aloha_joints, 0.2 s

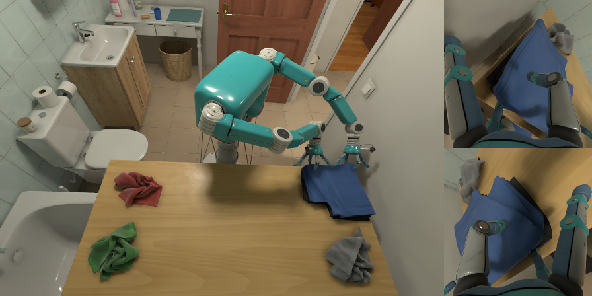R joints 86 -4 -85 50 50 -106 -50, 531 -33 904, 40 -63 -67, -31 59 -75, 43, tips 0 -28 123, 95 0 110, 0 28 123, -96 0 108. L joints 90 19 -139 32 -142 -38 93, 706 85 903, 41 -67 -61, 39 -48 79, 43, tips 0 28 123, 97 0 108, 0 -29 124, -96 0 108. Torso joints 450. Base. Camera 393 -787 1881, -28 50 -82, 84 54 4
[1.573, 0.328, -2.433, 0.562, -2.474, -0.669, 1.615, 0.34, 0.000, 0.028, 0.123, 0.097, 0.000, 0.108, 0.000, -0.029, 0.124, -0.096, 0.000, 0.108, 1.496, -0.068, -1.491, 0.865, 0.870, -1.853, -0.866, 0.34, 0.000, -0.028, 0.123, 0.095, 0.000, 0.110, 0.000, 0.028, 0.123, -0.096, 0.000, 0.108, 0.450, 0.000, 0.000, 0.000]

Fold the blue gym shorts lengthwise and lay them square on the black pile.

[1.594, 0.383, -2.408, 0.671, -2.460, -0.631, 1.550, 0.42, 0.000, 0.028, 0.123, 0.097, 0.000, 0.108, 0.000, -0.039, 0.126, -0.096, 0.000, 0.108, 1.494, -0.041, -1.470, 0.951, 0.870, -1.848, -0.835, 0.34, 0.000, -0.029, 0.123, 0.097, 0.000, 0.108, 0.000, 0.028, 0.123, -0.096, 0.000, 0.109, 0.450, 0.000, 0.000, 0.000]
